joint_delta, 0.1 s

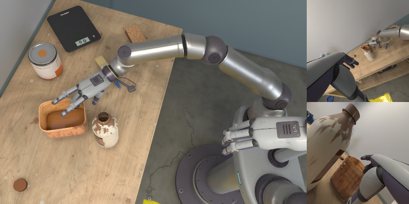R joints 0 52 52 49 29 -82, 777 -158 963, 46 27 -84, 67 51 53, 99, tips 17 -12 136, 32 146 119, 6 60 137, -21 148 118. L joints -67 4 82 -39 91 53, 314 65 1296, 0 0 -100, -99 10 0, 106, tips 17 12 136, 28 -115 137, 6 -116 138, -18 -116 134. Camera 617 239 1901, -10 -41 -91, -99 3 10

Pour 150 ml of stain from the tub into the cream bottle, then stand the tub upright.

R499498505501492500504t500500500i500500500m500508503r500500500
